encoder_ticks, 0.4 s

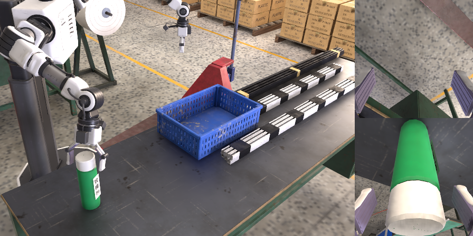R joints 147 69 70 -81 -64 90, 424 -798 993, -7 -33 -94, 98 -19 -1, 96. L joints 121 0 68 0 -53 0, 680 246 1000, 0 0 -100, 0 100 0, 96. Torso joints 707. Camera 742 -1672 1739, -3 85 -53, 100 6 3
3717,2828,2846,1130,1319,3073,96,3422,2049,2821,2048,1449,2047,96,707

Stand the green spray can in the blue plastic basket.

3712,2830,2847,1128,1328,3077,96,3422,2049,2821,2048,1448,2047,96,707
